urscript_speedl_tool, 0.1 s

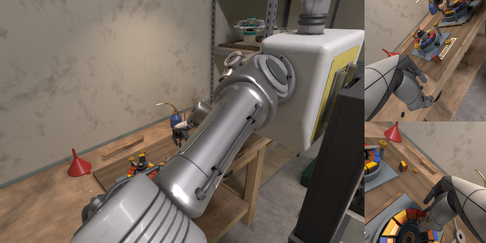R -32 614 899, 0 100 -2, -81 1 59, 23, tips 14 24 134, 17 78 135, 7 47 82, -11 43 71. L -205 615 446, 0 100 0, 25 0 -97, 22, tips 14 -24 134, 16 -78 135, 7 -46 80, -11 -43 71. Base. Camera 709, -2 47 88, 100 4 0

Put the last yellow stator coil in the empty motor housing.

speedl(in_tool([0.144, 0.137, -0.030, -0.06, 0.33, 0.55]), a=5) # right
rq_move(200) # right
set_thumb([0.000, 0.000, 0.000]) # right
set_index([0.000, 0.000, 0.000]) # right
set_middle([0.000, 0.000, 0.000]) # right
set_ring([0.000, 0.000, 0.000]) # right
speedl(in_tool([0.000, 0.000, 0.000, 0.00, 0.00, 0.00]), a=5) # left
rq_move(201) # left
set_thumb([0.000, 0.000, 0.000]) # left
set_index([0.000, 0.000, 0.000]) # left
set_middle([0.000, 0.000, 0.000]) # left
set_ring([0.000, 0.000, 0.000]) # left
set_base([0.000, 0.000, 0.00])
